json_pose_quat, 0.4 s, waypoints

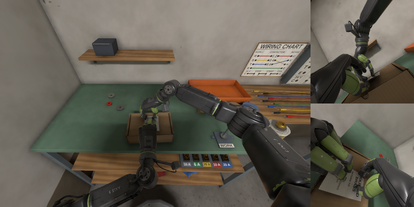R 522 10 91, -1 0 -100, 18 98 0, 27, tips 15 24 124, 24 67 125, 6 65 124, -10 40 61, -21 40 55. L 444 -5 112, 83 -2 -55, -55 2 -83, 27, tips 15 -22 124, 23 -63 125, 6 -65 125, -10 -41 61, -22 -40 56. Base. Camera 102 -5 594, 72 -3 -69, -5 -100 0
{"right": {"position": [0.522, 0.010, 0.091], "rotation": [0.003, -0.090, -0.996, -0.002], "gripper": 0.027, "thumb": [0.015, 0.024, 0.124], "index": [0.024, 0.067, 0.125], "middle": [0.006, 0.065, 0.124], "ring": [-0.010, 0.040, 0.061], "little": [-0.021, 0.040, 0.055]}, "left": {"position": [0.444, -0.005, 0.112], "rotation": [0.332, -0.613, 0.633, -0.337], "gripper": 0.027, "thumb": [0.015, -0.022, 0.124], "index": [0.023, -0.063, 0.125], "middle": [0.006, -0.065, 0.125], "ring": [-0.010, -0.041, 0.061], "little": [-0.022, -0.040, 0.056]}, "base": [0.000, 0.000, 0.000]}

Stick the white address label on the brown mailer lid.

{"right": {"position": [0.521, 0.008, 0.075], "rotation": [0.007, -0.089, -0.996, 0.001], "gripper": 0.024, "thumb": [0.015, 0.028, 0.124], "index": [0.023, 0.067, 0.125], "middle": [0.006, 0.067, 0.125], "ring": [-0.010, 0.040, 0.060], "little": [-0.020, 0.040, 0.054]}, "left": {"position": [0.436, -0.005, 0.117], "rotation": [0.306, -0.627, 0.645, -0.312], "gripper": 0.030, "thumb": [0.015, -0.019, 0.124], "index": [0.023, -0.065, 0.125], "ring": [-0.010, -0.041, 0.064], "little": [-0.021, -0.039, 0.058]}, "base": [0.001, 0.000, 0.000]}
